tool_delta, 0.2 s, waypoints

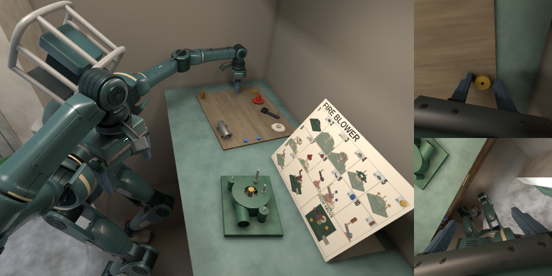R -175 430 372, -1 100 0, -52 0 -86, 110. L 165 710 1200, 1 100 -1, 2 1 100, 44. Base. Camera 733, 0 67 75, 100 -1 0

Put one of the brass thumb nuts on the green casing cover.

L500500500500500500460 B500500500
